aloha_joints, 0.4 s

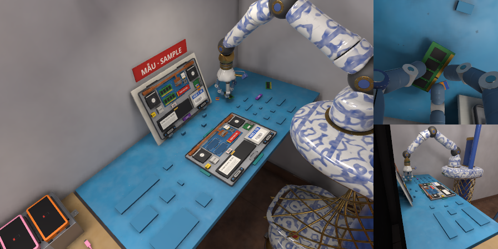R joints 3 54 -2 83 3 43 -81, 602 -38 43, 0 0 -100, 26 97 0, 23, tips 0 -22 147, 14 11 145, -14 11 145. Torso joints 578. Base. Camera 3 794 775, 56 -49 -67, -74 -67 -12
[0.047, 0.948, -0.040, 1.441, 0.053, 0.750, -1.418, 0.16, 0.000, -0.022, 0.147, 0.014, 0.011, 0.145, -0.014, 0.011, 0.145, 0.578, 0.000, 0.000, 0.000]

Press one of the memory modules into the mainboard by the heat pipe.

[0.019, 0.884, 0.025, 1.541, -0.026, 0.720, -1.574, 0.05, 0.000, -0.016, 0.145, 0.012, 0.006, 0.144, -0.012, 0.007, 0.144, 0.578, 0.000, 0.000, 0.000]
